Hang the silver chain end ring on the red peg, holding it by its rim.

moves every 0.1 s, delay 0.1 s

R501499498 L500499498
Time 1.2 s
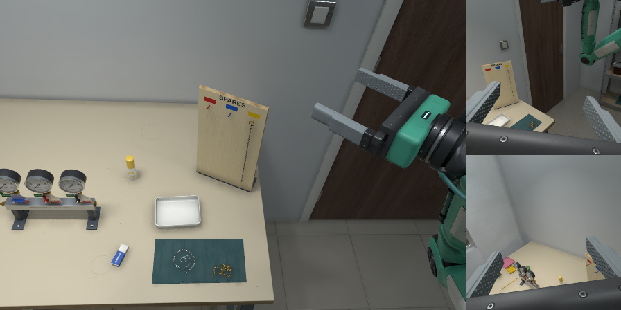C549 R544589361425507565566505575110e624668339 L458631274569506572569525432110e456682167

R501501498 L501501498
R500505498e500506500 L501506498e500506501
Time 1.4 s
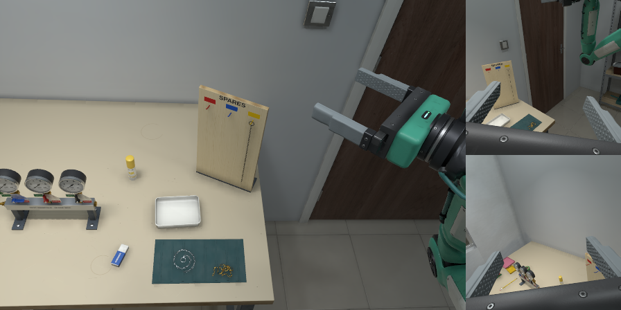C549 R545590361425507565566505575110e624669338 L458632274569506572569525432110e456682167

R500511498e500512502 L501512498e499513501
R500517498e500518501 L500517498e499519502
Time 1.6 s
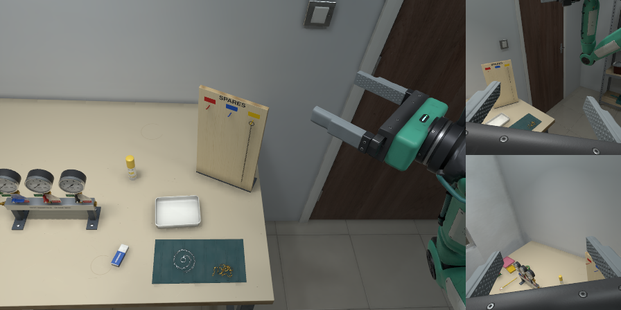C549 R544593361425507565566505575110e624672339 L458636273569507572569525431110e456685167

R500522498e500523498 L500522499e501521501
R501524498e499527495 L500525499e502522499
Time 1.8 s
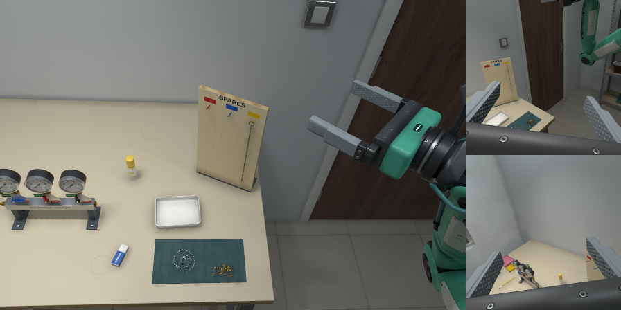C549 R544597361425507565566505575110e624677338 L458640274569506572569525432110e457690167

R501521498e499524497 L501522498e501521500
R501519497e500520500 L501519497e500520501
